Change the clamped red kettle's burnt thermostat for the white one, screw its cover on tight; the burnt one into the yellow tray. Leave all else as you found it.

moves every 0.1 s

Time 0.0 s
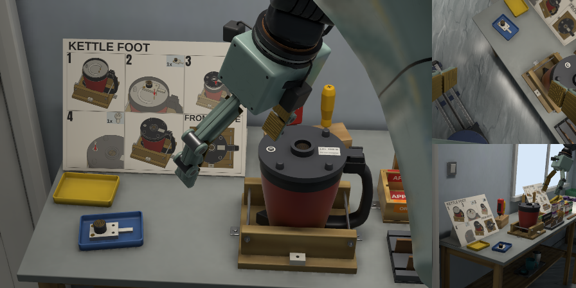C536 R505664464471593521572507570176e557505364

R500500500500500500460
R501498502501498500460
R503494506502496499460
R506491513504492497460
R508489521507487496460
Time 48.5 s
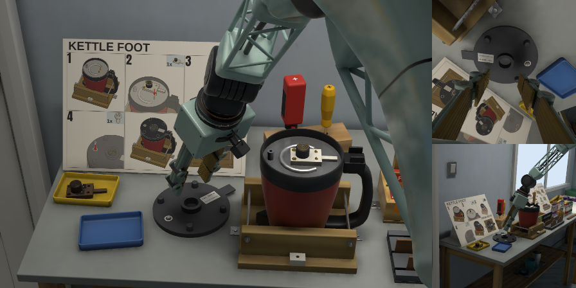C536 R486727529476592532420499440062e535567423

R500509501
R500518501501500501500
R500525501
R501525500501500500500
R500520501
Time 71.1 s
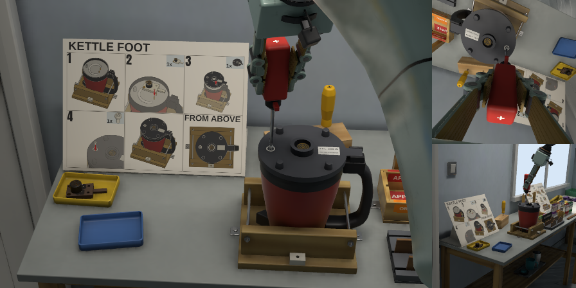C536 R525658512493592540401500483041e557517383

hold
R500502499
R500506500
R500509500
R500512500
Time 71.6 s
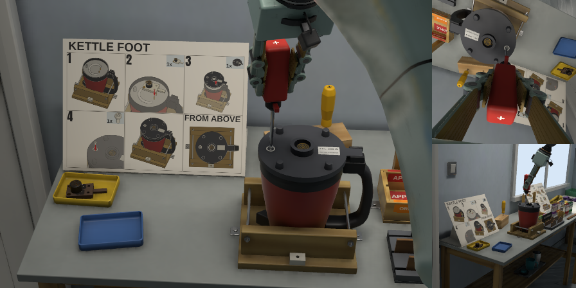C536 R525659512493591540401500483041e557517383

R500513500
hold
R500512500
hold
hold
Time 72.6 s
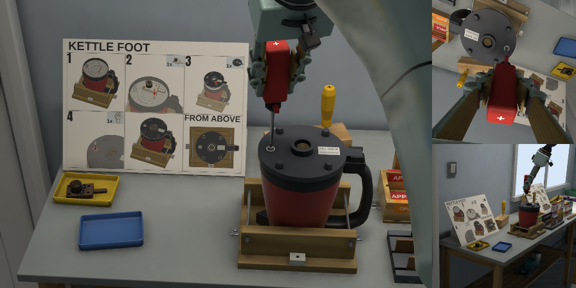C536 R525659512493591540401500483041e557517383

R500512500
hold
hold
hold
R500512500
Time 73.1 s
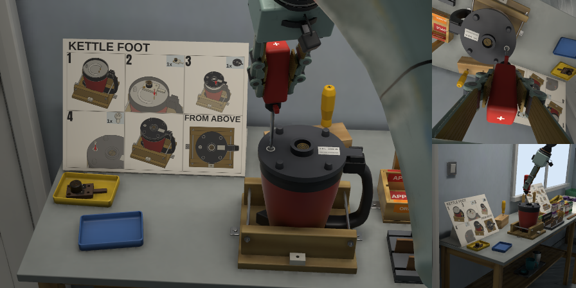C536 R525659512493591540401500483041e557517383

R500512500
hold
R500513500
hold
hold
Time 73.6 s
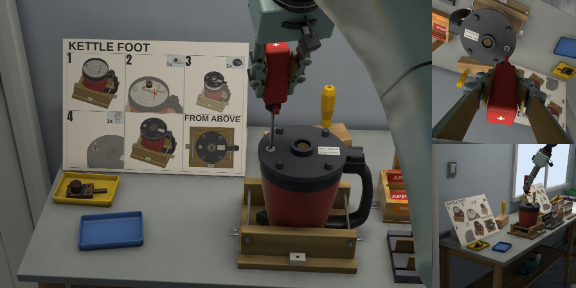C536 R525660512493591541401500483041e557517383

hold
hold
R500512500
hold
hold
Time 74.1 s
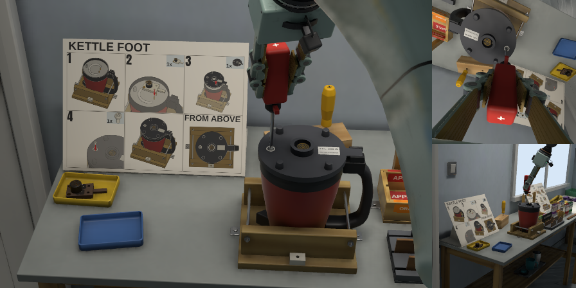C536 R525660512492591541402500482041e557517384

R500513500
hold
hold
hold
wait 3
R501508500499499500500
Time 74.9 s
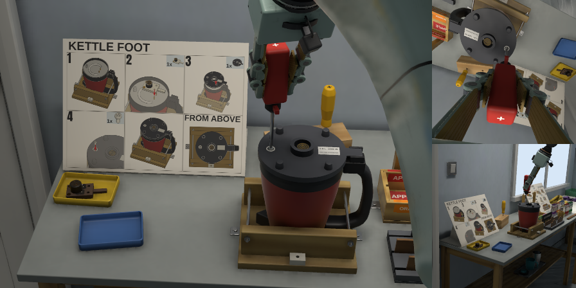C536 R525660512493591541402500482041e557517384

R500501500499497500500
R501491501
R501481504
R505477518
R509483534
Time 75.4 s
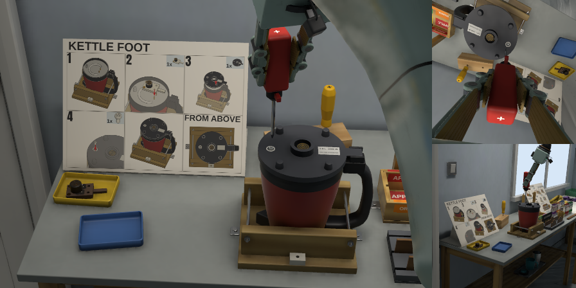C536 R526653515492591540402500479041e558517383

R512496546500501501500
R513504549
R513513549
R513520547504501500500
R512526543
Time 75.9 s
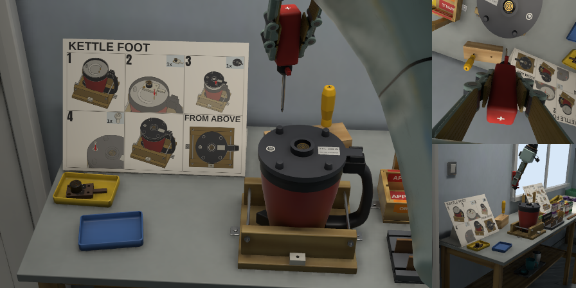C536 R533657541492592537402499480041e560533403

R511530540504501500500
R511533539
R510535538503501500500
R510536536
R509536535503502500500
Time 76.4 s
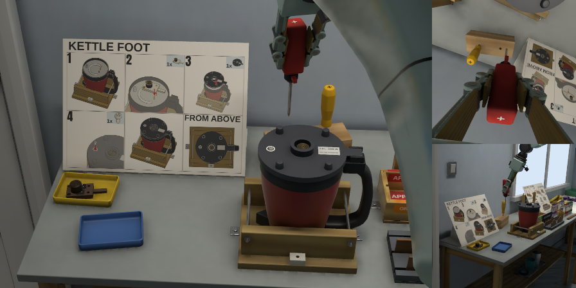C536 R539675563492592538402499481041e562554422

R508537529
R505537520
R502530510
R500520503503500500500
R500509499
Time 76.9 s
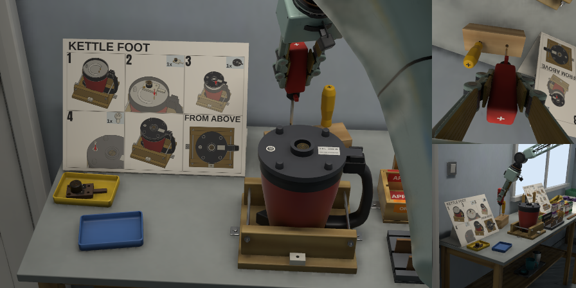C536 R541693572493591540402500483041e562568431

hold
hold
hold
R499505500
R499510500
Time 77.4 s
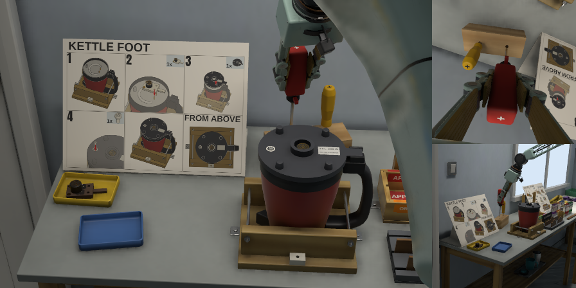C536 R541694572493591541402500483041e562569431

R499514500500500501500
R500516500
R500522500
R500529500
R500528499
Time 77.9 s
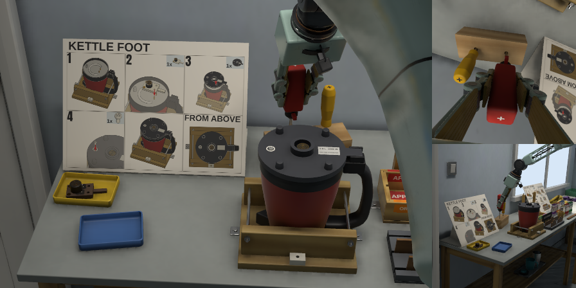C536 R541704572492591540402499483041e562575434

R500522500
R500510499
R500504500500500500525
hold
hold
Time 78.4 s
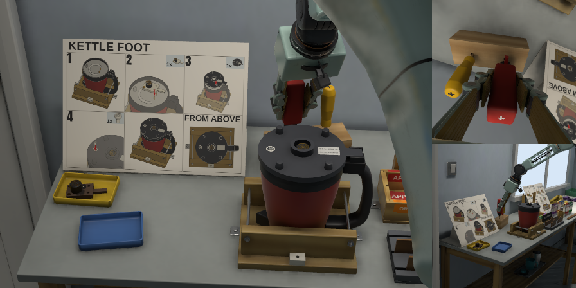C536 R541713572492591541402499483049e562578436

hold
hold
hold
hold
hold
R501494493
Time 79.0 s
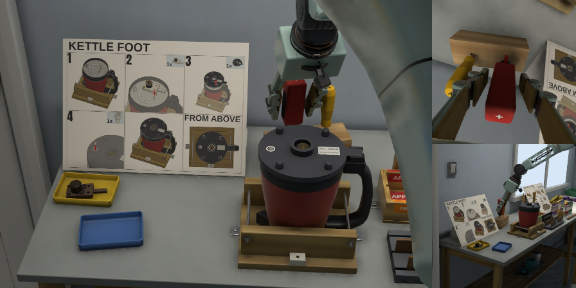C536 R541713572492591541402499483066e562578436

R502485486
R504475478
R505470474
R505467470
R505464470498500500524
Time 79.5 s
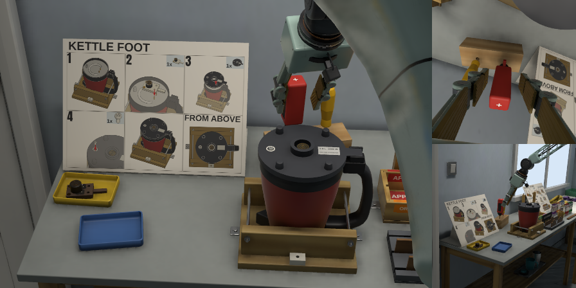C536 R543699560492590542401499483066e563560426

R505465470
R505464471
R504463471
R504464471
R504466472
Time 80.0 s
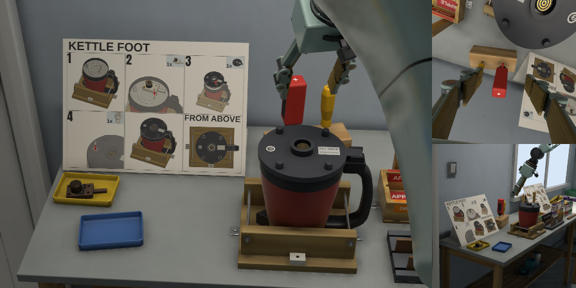C536 R545680544492590542401499483090e566539410

R504468474
R503475480
R502483486
R501492493
hold
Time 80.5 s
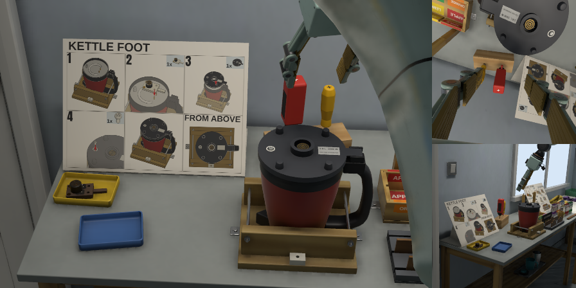C536 R547668533492591541401499483090e567528400

hold
hold
hold
hold
hold
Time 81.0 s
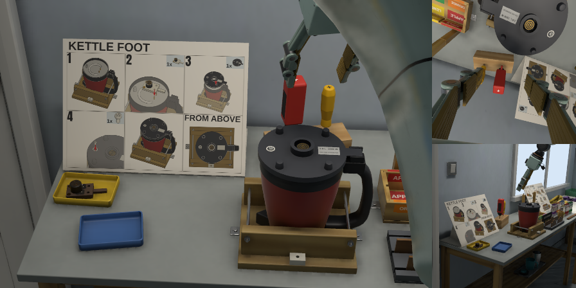C536 R547668534492591540401499483090e567529400

hold
hold
hold
hold
hold
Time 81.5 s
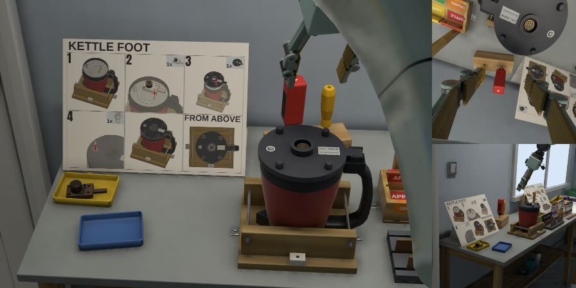C536 R547668534492591540401499483090e567529400

done
